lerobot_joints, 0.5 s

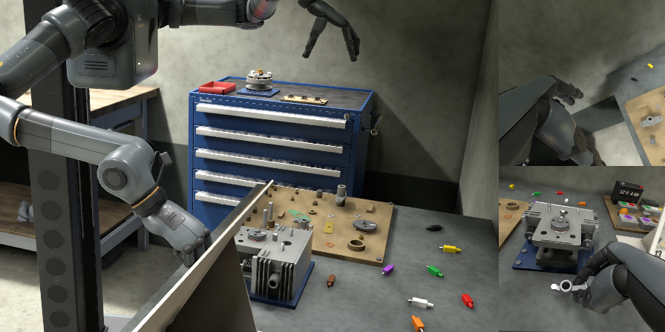R joints -41 47 20 114 60 -42 31, 365 -517 29, 15 39 -91, 85 -52 -8, 0, tips 15 39 123, 24 56 124, 6 45 64, -13 42 57. L joints 80 39 -57 104 55 -95 74, 606 -13 363, 0 0 -100, -100 0 0, 96, tips 17 13 122, 29 -106 123, 6 -107 125, -18 -107 121. Torso joints 746. Base. Camera 523 -1417 522, -7 95 -32, 99 9 4
{"right_j1.pos": -41.3, "right_j2.pos": 47.5, "right_j3.pos": 19.8, "right_j4.pos": 114.4, "right_j5.pos": 59.6, "right_j6.pos": -42.0, "right_j7.pos": 31.0, "right_grip.pos": 0, "right_thumb_x.pos": 15.3, "right_thumb_y.pos": 38.7, "right_thumb_z.pos": 122.7, "right_index_x.pos": 24.3, "right_index_y.pos": 55.8, "right_index_z.pos": 123.9, "right_middle_x.pos": 5.6, "right_middle_y.pos": 44.9, "right_middle_z.pos": 63.8, "right_ring_x.pos": -13.5, "right_ring_y.pos": 42.2, "right_ring_z.pos": 56.5, "left_j1.pos": 80.4, "left_j2.pos": 39.0, "left_j3.pos": -56.7, "left_j4.pos": 103.6, "left_j5.pos": 54.6, "left_j6.pos": -95.1, "left_j7.pos": 73.6, "left_grip.pos": 100, "left_thumb_x.pos": 16.9, "left_thumb_y.pos": 12.6, "left_thumb_z.pos": 122.0, "left_index_x.pos": 29.1, "left_index_y.pos": -106.0, "left_index_z.pos": 123.5, "left_middle_x.pos": 5.6, "left_middle_y.pos": -106.9, "left_middle_z.pos": 124.6, "left_ring_x.pos": -18.0, "left_ring_y.pos": -107.0, "left_ring_z.pos": 121.0, "t1.pos": 745.9, "forward.pos": 0.0, "left.pos": 0.0, "turn_left.pos": 0.0}

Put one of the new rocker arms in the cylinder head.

{"right_j1.pos": -39.4, "right_j2.pos": 36.4, "right_j3.pos": 21.9, "right_j4.pos": 119.7, "right_j5.pos": 41.8, "right_j6.pos": -44.5, "right_j7.pos": 51.6, "right_grip.pos": 0, "right_thumb_x.pos": 18.5, "right_thumb_y.pos": 49.5, "right_thumb_z.pos": 119.0, "right_index_x.pos": 23.3, "right_index_y.pos": 43.9, "right_index_z.pos": 119.0, "right_middle_x.pos": 5.6, "right_middle_y.pos": 44.5, "right_middle_z.pos": 63.8, "right_ring_x.pos": -13.3, "right_ring_y.pos": 41.4, "right_ring_z.pos": 57.0, "left_j1.pos": 80.4, "left_j2.pos": 38.9, "left_j3.pos": -56.7, "left_j4.pos": 103.5, "left_j5.pos": 54.6, "left_j6.pos": -95.1, "left_j7.pos": 73.5, "left_grip.pos": 100, "left_thumb_x.pos": 16.9, "left_thumb_y.pos": 12.6, "left_thumb_z.pos": 122.0, "left_index_x.pos": 29.1, "left_index_y.pos": -106.0, "left_index_z.pos": 123.5, "left_middle_x.pos": 5.6, "left_middle_y.pos": -106.9, "left_middle_z.pos": 124.6, "left_ring_x.pos": -18.0, "left_ring_y.pos": -107.0, "left_ring_z.pos": 121.0, "t1.pos": 745.9, "forward.pos": 0.0, "left.pos": 0.0, "turn_left.pos": 0.0}
